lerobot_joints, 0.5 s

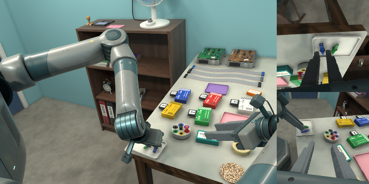R joints 73 26 -61 53 -58 92 -83, 709 -98 152, -29 79 -54, 94 34 0, 44. L joints 96 3 -113 111 74 -99 158, 543 38 49, 38 44 -82, -76 65 0, 16. Torso joints 649. Camera 351 -562 652, 23 83 -50, 94 -33 -12
{"right_j1.pos": 73.3, "right_j2.pos": 25.8, "right_j3.pos": -60.9, "right_j4.pos": 53.3, "right_j5.pos": -57.7, "right_j6.pos": 92.3, "right_j7.pos": -83.0, "right_grip.pos": 34, "left_j1.pos": 96.1, "left_j2.pos": 3.0, "left_j3.pos": -112.9, "left_j4.pos": 110.5, "left_j5.pos": 73.8, "left_j6.pos": -99.2, "left_j7.pos": 157.8, "left_grip.pos": 13, "t1.pos": 648.6}

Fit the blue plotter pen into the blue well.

{"right_j1.pos": 73.3, "right_j2.pos": 25.8, "right_j3.pos": -60.9, "right_j4.pos": 53.3, "right_j5.pos": -57.7, "right_j6.pos": 92.2, "right_j7.pos": -83.0, "right_grip.pos": 34, "left_j1.pos": 94.1, "left_j2.pos": 2.7, "left_j3.pos": -114.5, "left_j4.pos": 109.4, "left_j5.pos": 71.7, "left_j6.pos": -98.3, "left_j7.pos": 158.0, "left_grip.pos": 13, "t1.pos": 649.1}
